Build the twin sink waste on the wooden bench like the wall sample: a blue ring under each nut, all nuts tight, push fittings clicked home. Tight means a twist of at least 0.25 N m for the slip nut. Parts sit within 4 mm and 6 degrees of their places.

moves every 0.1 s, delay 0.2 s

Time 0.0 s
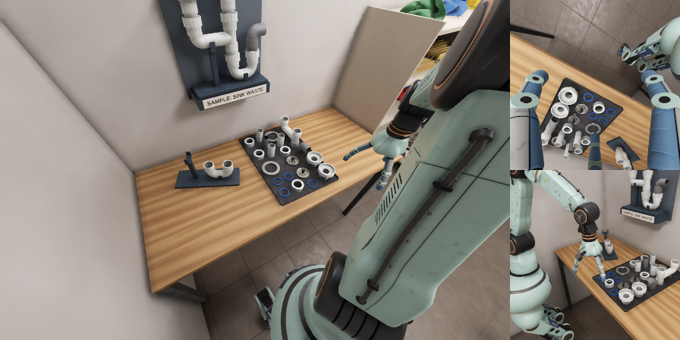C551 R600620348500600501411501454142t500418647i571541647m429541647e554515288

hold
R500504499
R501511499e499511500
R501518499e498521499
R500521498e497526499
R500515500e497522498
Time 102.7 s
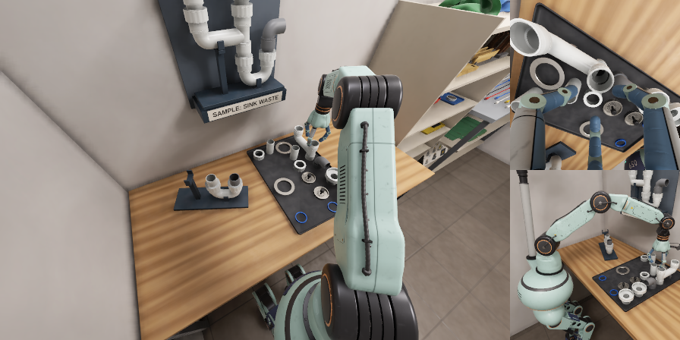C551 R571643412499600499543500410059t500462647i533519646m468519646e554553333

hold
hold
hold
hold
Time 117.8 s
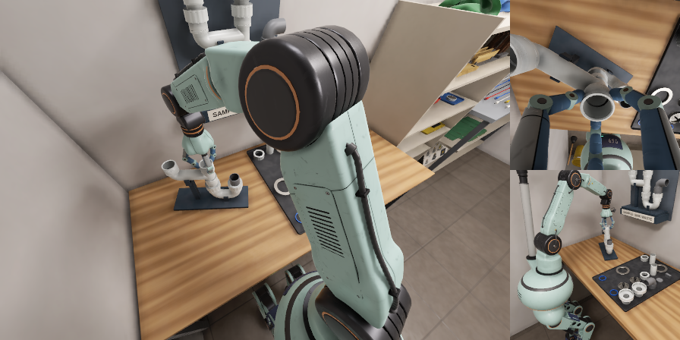C551 R456621353500600500600500506041t500475644i526517646m476516645e511525295

hold
R500496500
R500493500
hold
hold
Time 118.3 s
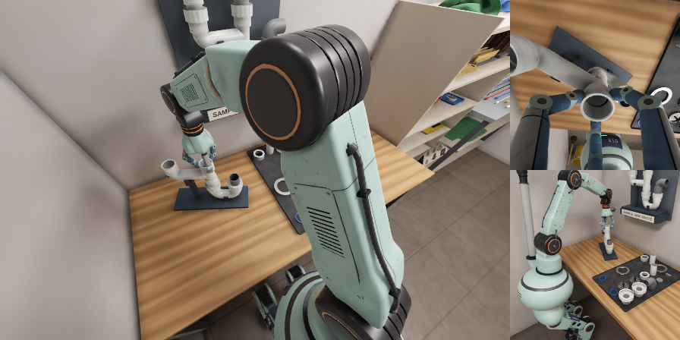C551 R456619353500600500600500506041t500475645i526517646m476516645e511525294

hold
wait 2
R500500500500499500500
R500502500
R500505500
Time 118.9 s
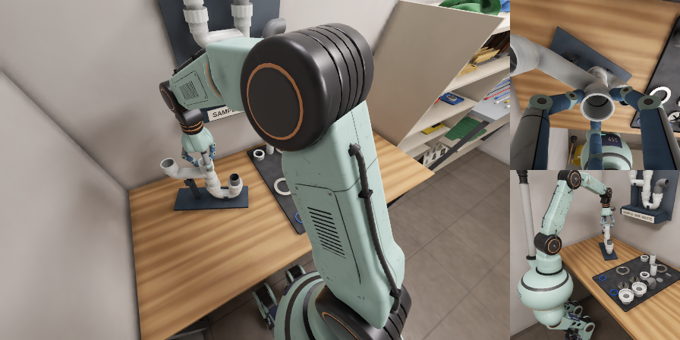C551 R456619353500600500600500506041t500475645i526517646m476516645e511525294

R500507500
R500508500
R500508500
R500508500
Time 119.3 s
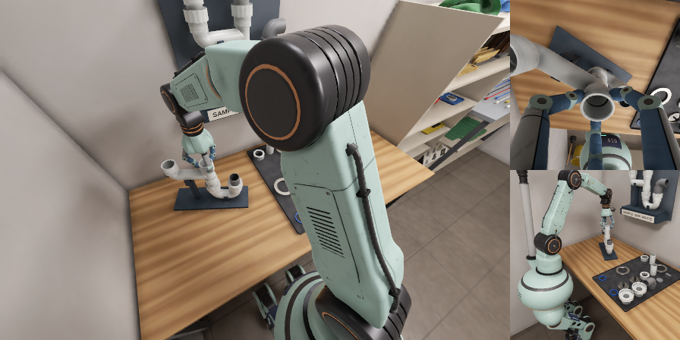C551 R456621353500600500600500507041t500475645i526517646m476516645e510526295

R500511500
R500514501
R500516501
R499518501
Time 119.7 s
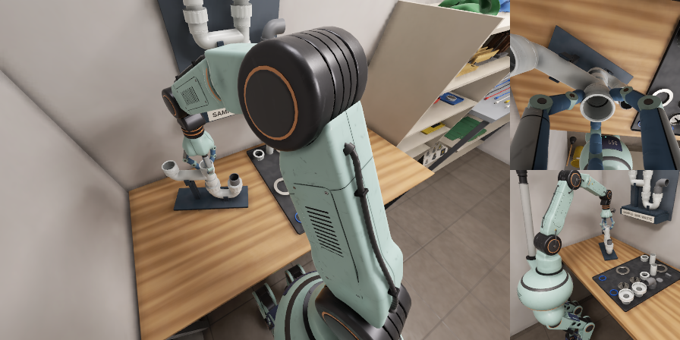C551 R455622353500600500600500507041t500475644i526518645m476516645e510526295

hold
hold
R499514502
R499511502
R499507502
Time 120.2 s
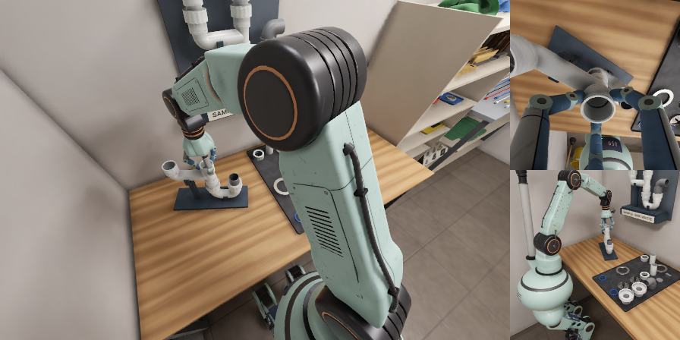C551 R455623353499600501600500507041t500476644i526518645m475516645e510526296

R499503502
R499500502
R499497502
R499497501
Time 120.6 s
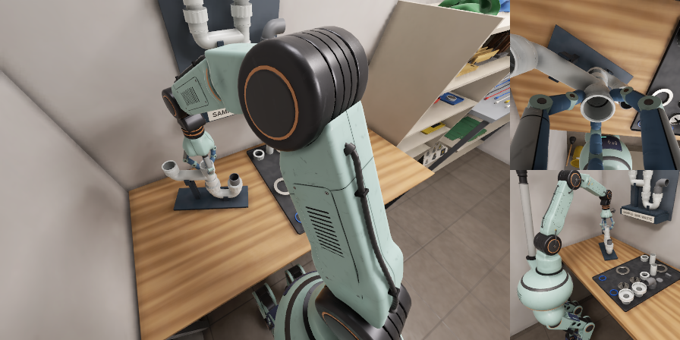C551 R456622352500600500600500507041t500475644i526518645m475516645e510526295

hold
hold
R500498500
hold
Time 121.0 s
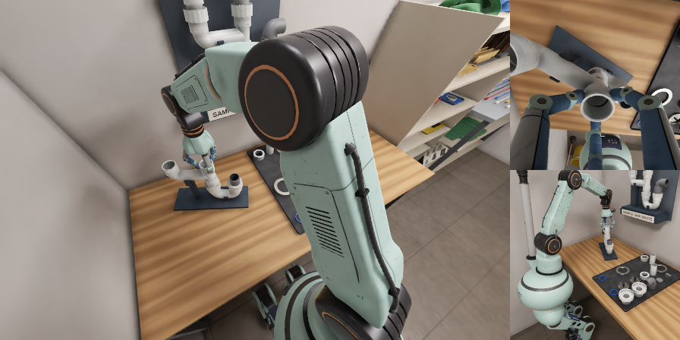C551 R456621353500600500600500507041t500475644i526518646m475516645e510526295

R500498500
hold
hold
hold
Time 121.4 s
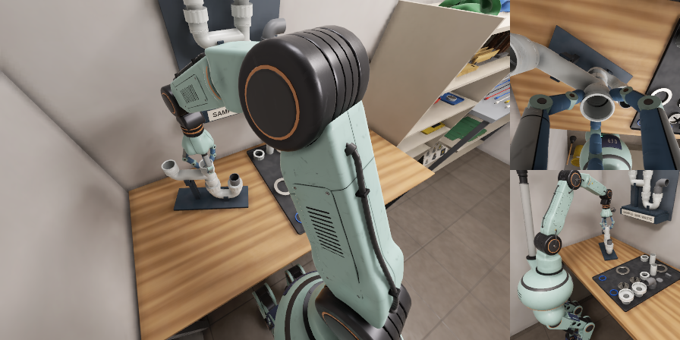C551 R456621353500600500600500507041t500475644i526518646m475516645e511526295

R500497500
R500494500
R500495500
hold
hold
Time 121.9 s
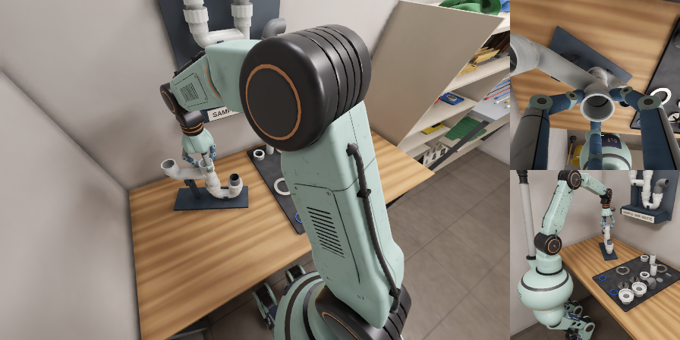C551 R456619353500600500600500507041t500475644i526518646m475516645e511525294

R500500500500499500500
hold
hold
hold
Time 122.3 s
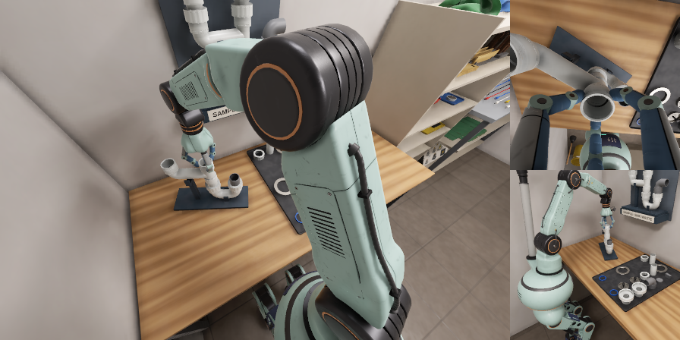C551 R456619353500600500600500508041t500475644i526518646m475516645e511525294

hold
R500499500500499500500
R500500500
R500503500500499501500
R500506500
R501508500
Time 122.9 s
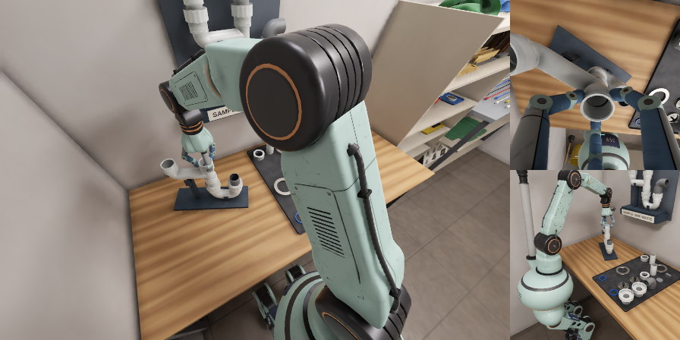C551 R456619353500600500600500509041t500475644i526518646m475516645e511525294

R500509500
R500509500
R500511500
R499514500
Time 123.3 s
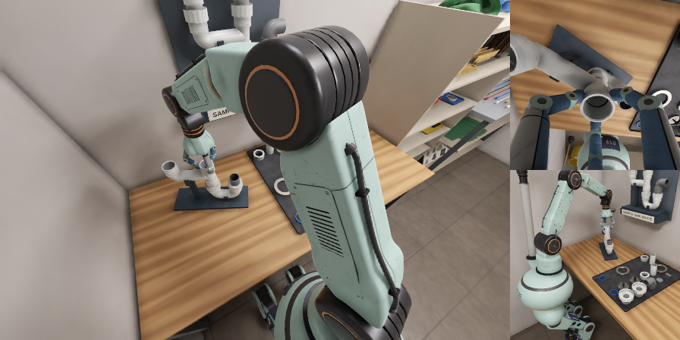C551 R456622353499600500600500510041t500475644i526518645m475516645e510526295

R499518500
R499520501
R499522501
R499522501
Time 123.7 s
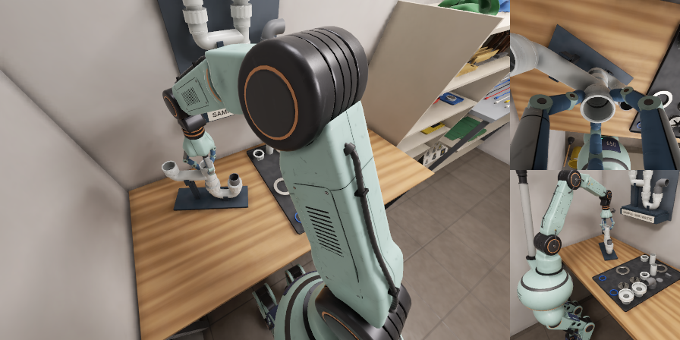C551 R455623353499600501600501510041t500476644i525518645m475516645e509526296

hold
hold
R499518502
R499514502
R499509502
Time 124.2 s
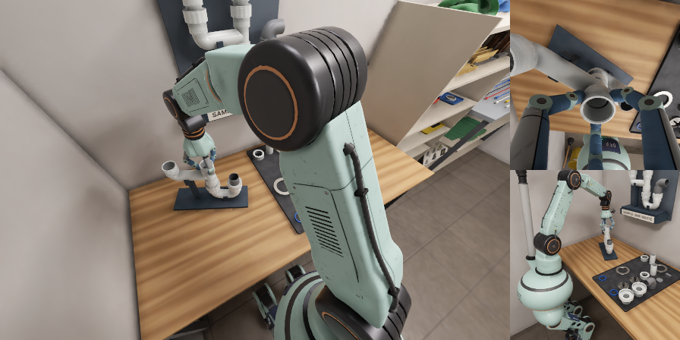C551 R455623353499600501600501510041t500475644i525518645m475516644e509526296

R499504502
R499500502
R499498502
R498498501
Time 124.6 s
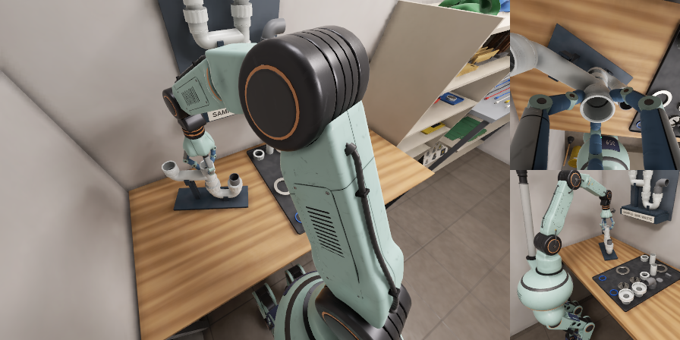C551 R456622352500600500600500510041t500475644i525518645m475516645e510526295

hold
R499498502
hold
hold
R498497501
R498496501
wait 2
Rt500516493i478485489m523486489
Rt500499500i499500500m501500500
Rt500498500i502501500m498501500
Rt500496500i503502500m497502500
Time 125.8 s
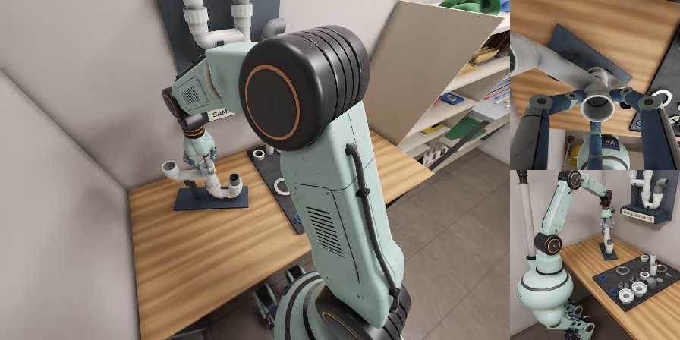C551 R456622352500600500600500510042t500475644i526518646m474516646e510526295

Rt500492501i505501500m496502500
Rt500491502i506500501m496501500
Ri504499501m496501500
Rt500496501m498500500
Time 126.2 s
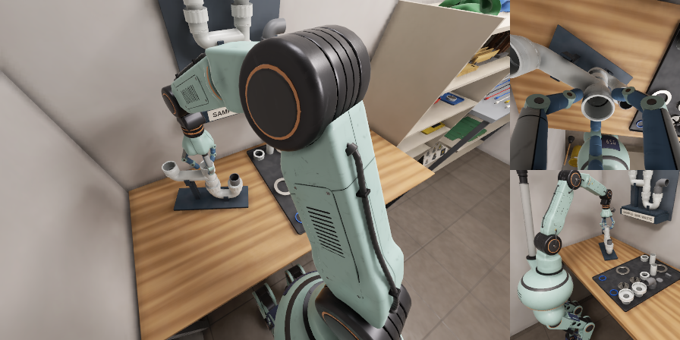C551 R456621352499600500600501510053t500468645i530520646m470519646e511525295

R500496500
R500489500
R502484501t500499500
R506481502
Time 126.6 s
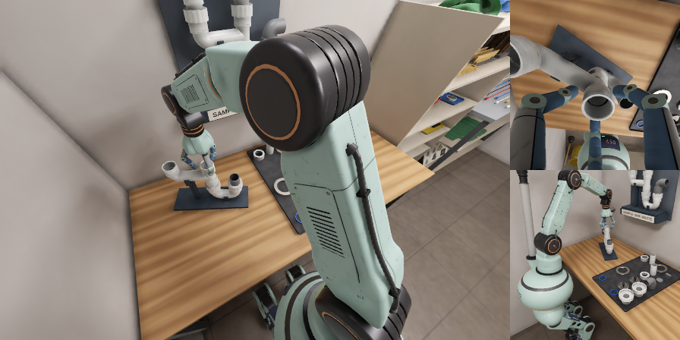C551 R456620352500600500600500510060t500463646i533520647m467519646e511525294

R517483507500501499500
R532489513500503500500
R542496517501506501500
R547501518502509500500
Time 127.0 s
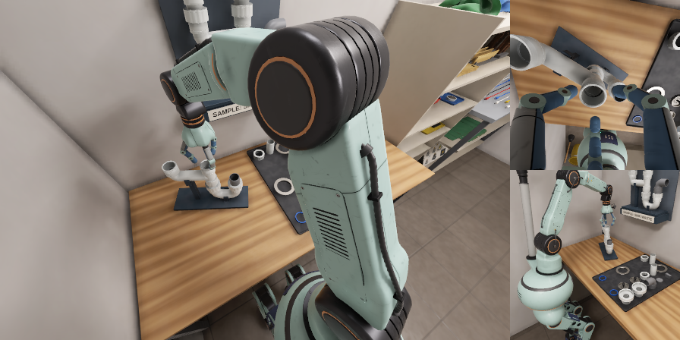C551 R461613355500600500600500508060t500462646i533520647m467519646e516522293

R548504518502511500500
R549507519501512501500
R549508519502512501500
R549509518502513501500
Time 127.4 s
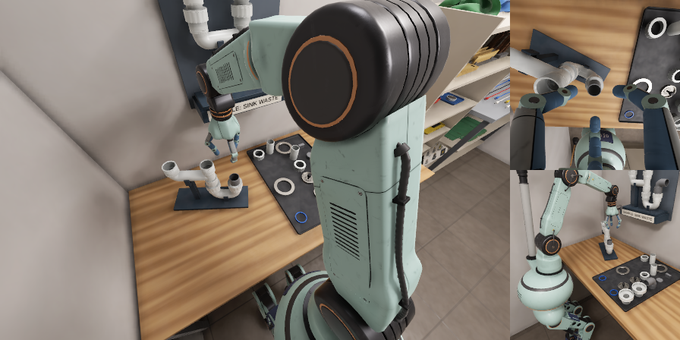C551 R481613362498600502600502494060t500462646i533520647m467519646e524519292

R548509518502513501500
R548510519502512501500
R548512519502513501500
R548512518502513501500
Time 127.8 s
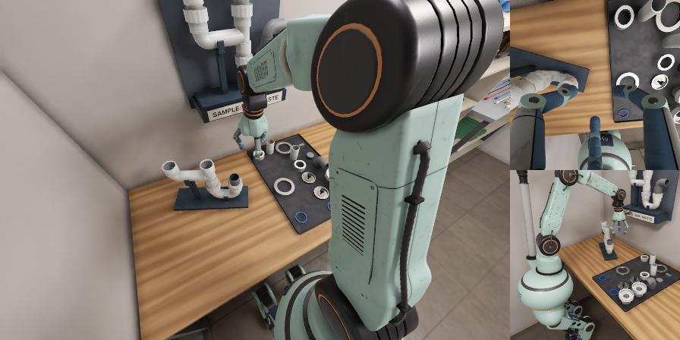C551 R503617370497600505597505475060t500462646i533520647m467519646e530519293

R547512518501512501500
R547513518501512501500
R548515518502513501500
R547515518502513501500
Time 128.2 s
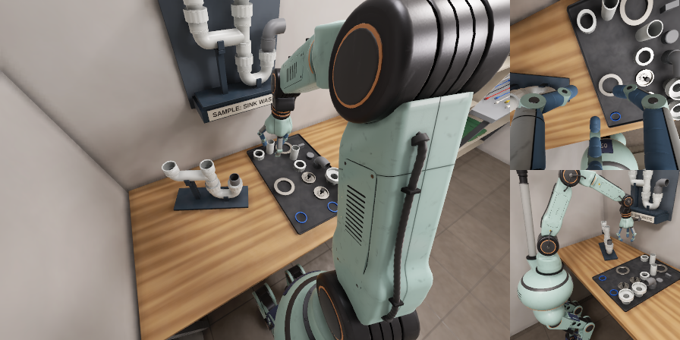C551 R524622378495600508590508458060t500462646i533520647m467519646e535520298

R547515518502513502500
R546516518502512502500
R547517518501512502500
R546518518501513502500
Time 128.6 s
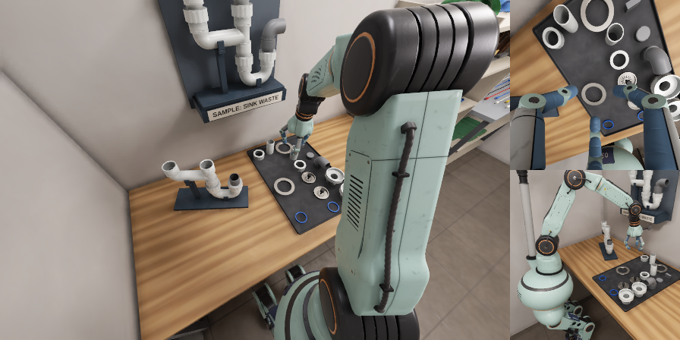C551 R544629386494599511580512441060t500462646i533520647m467519646e542524306

R545519517502512502500
R545521517502511502500
R543523516501510501500
R539525515501507501500
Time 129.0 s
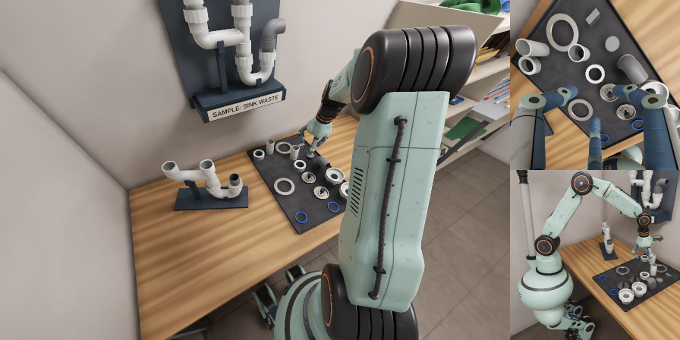C551 R565637394493599514567515428060t500462646i533520647m467519646e551532315

R530523512501504500500
R517519507501502500500
R507512503
hold
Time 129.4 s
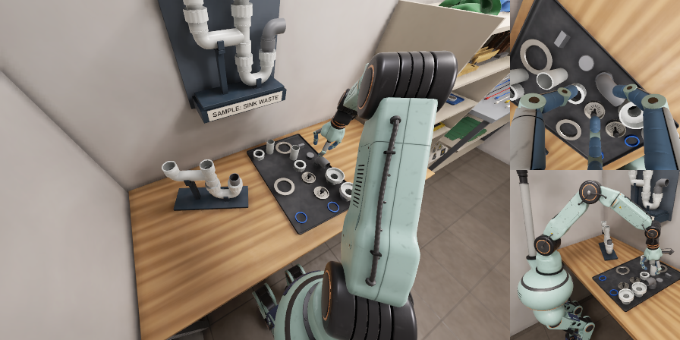C551 R580647399492599515560517422060t500462646i533520647m467519646e558540322

hold
R500500499
hold
R500500500
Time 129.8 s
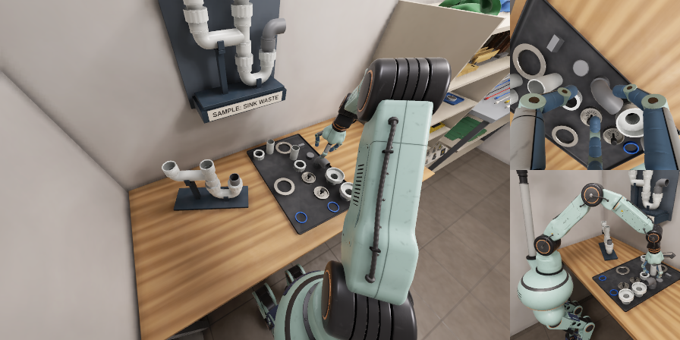C551 R581649400492598516560517422060t500462646i533520647m467519646e559540322

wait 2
Rt500503499i495497499m504497499
Rt500515496i481488493m519489494
Rt500505499i493495498m507496499
Rt500517495i480488492m520488492
Rt500493502i509505503m492505503
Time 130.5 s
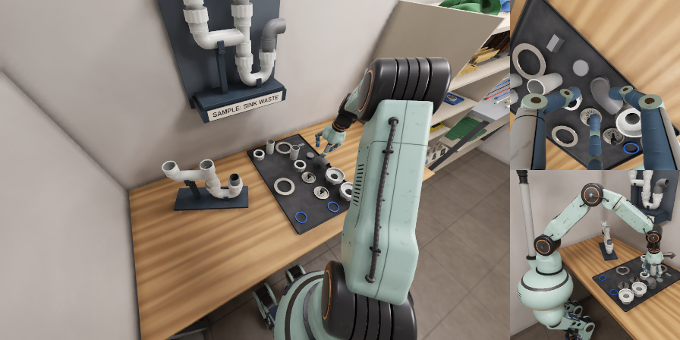C551 R581649400493598516560517422036t500472644i521512643m478513643e559540322

Ri510506504
Ri514508505
hold
Rt500499501
